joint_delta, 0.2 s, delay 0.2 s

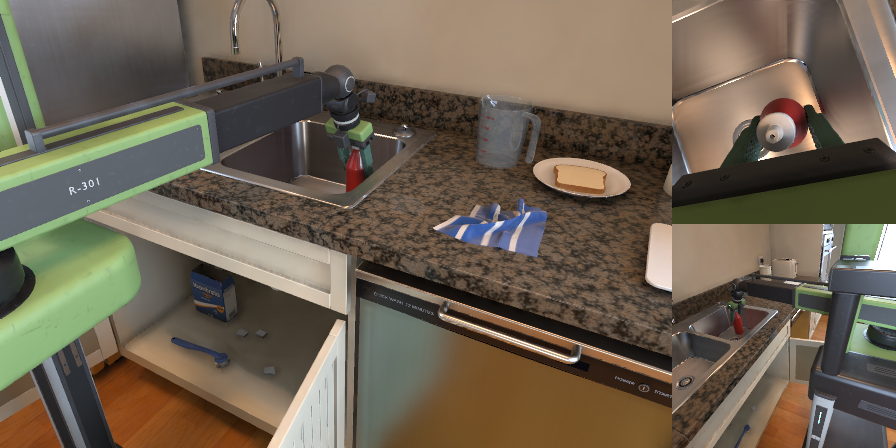R joints -82 268 0 -70 -1, 167 866 867, 4 33 -94, 99 -13 0, 56. Torso joints 608. Camera 729 -215 1417, -43 74 -51, 87 50 0

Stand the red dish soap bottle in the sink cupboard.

R500500501500500498 T502
